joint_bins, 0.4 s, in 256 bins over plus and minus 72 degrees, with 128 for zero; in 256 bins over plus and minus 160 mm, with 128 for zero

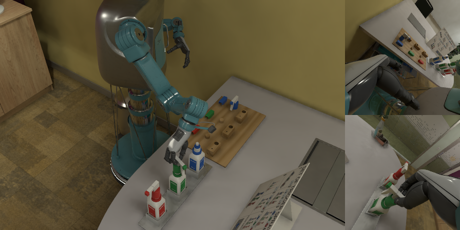R joints 37 11 46 99 -58 -109 52, 303 -606 235, 0 0 -100, -63 -78 0, 15, tips 16 31 125, 21 60 125, 4 61 125. L joints -35 12 15 134 76 -81 35, 190 133 183, -32 -92 -22, -80 14 58, 96, tips 15 12 123, 21 -106 124, 4 -106 125. Torso joints 367. Base. Camera 428 -1448 1281, -12 71 -69, 99 16 -1

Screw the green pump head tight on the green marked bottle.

116 128 131 152 160 136 80 61 127 125 128 128 132 128 128 130 128 128 128 128 128 128 128 128 255 128 128 128 128 128 128 128 128 128 128 128 128 128
